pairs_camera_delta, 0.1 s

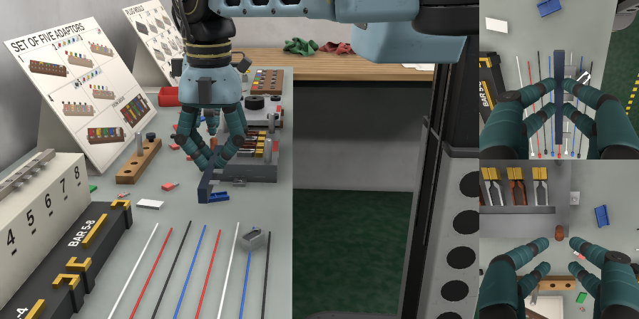R -67 -67 892, 2 92 39, -10 39 -92, 24, tips 18 -20 131, 19 20 131, -19 20 131, -19 -20 131. L -37 -4 677, 2 92 39, 99 3 -11, 5, tips 18 10 130, 19 -11 130, -19 -11 130, -19 11 130. Base. Camera 392, -2 -92 -39

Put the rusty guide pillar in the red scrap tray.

R: position x=+0 y=+2 z=+1 grip=-1 thumb thumb_x=+0 thumb_y=+0 thumb_z=+0 index index_x=+0 index_y=+0 index_z=+0 middle middle_x=+0 middle_y=+0 middle_z=+0 ring ring_x=+0 ring_y=+0 ring_z=+0 | L: position x=+0 y=-1 z=+0 rotation rx=-0.1 ry=+0.0 rz=+0.0 grip=-5 thumb thumb_x=+0 thumb_y=-24 thumb_z=-14 index index_x=+0 index_y=+38 index_z=-28 middle middle_x=+0 middle_y=+38 middle_z=-28 ring ring_x=+0 ring_y=-37 ring_z=-27 | base forward=+0 left=+0 turn_left=+0.0
